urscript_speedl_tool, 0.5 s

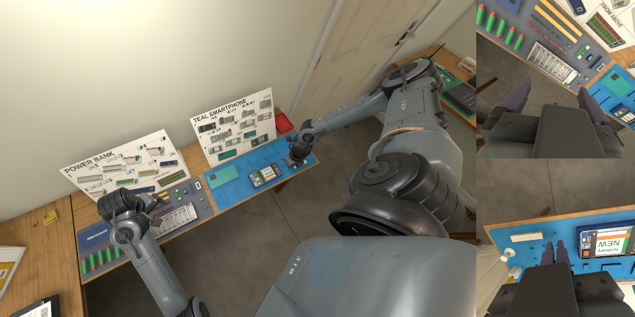R 270 842 338, 5 100 3, -88 6 -48, 9. L -317 680 79, 0 100 0, 62 0 79, 94. Base. Head -52 66. Camera 902, 0 91 41, 100 0 0

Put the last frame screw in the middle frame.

speedl(in_tool([0.092, -0.171, 0.049, -0.09, 0.00, 0.06]), a=5) # right
rq_move(229) # right
speedl(in_tool([0.000, 0.000, 0.000, 0.00, 0.00, 0.00]), a=5) # left
rq_move(0) # left
set_base([0.000, 0.000, 0.000])
set_head([0.00, 0.00])
